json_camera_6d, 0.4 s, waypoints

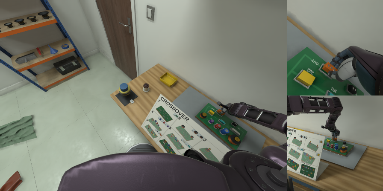R 546 111 668, 0 54 84, 77 -53 34, 12, tips 13 26 104, 20 50 105, 6 50 105, -8 34 48, -18 34 44. Base. Camera 693, 0 -54 -84
{"arm": {"position": [0.546, 0.111, 0.668], "rotation": [-0.634, -0.651, 0.418, 0.773, -0.534, 0.342], "gripper": 0.012, "thumb": [0.013, 0.026, 0.104], "index": [0.020, 0.050, 0.105], "middle": [0.006, 0.050, 0.105], "ring": [-0.008, 0.034, 0.048], "little": [-0.018, 0.034, 0.044]}, "base": [0.000, 0.000, 0.000]}

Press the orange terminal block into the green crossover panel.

{"arm": {"position": [0.548, 0.115, 0.675], "rotation": [-0.607, -0.673, 0.423, 0.795, -0.513, 0.324], "gripper": 0.000, "thumb": [0.014, 0.037, 0.101], "index": [0.019, 0.044, 0.103], "middle": [0.005, 0.045, 0.103], "ring": [-0.008, 0.034, 0.047], "little": [-0.018, 0.034, 0.044]}, "base": [0.000, 0.000, 0.000]}
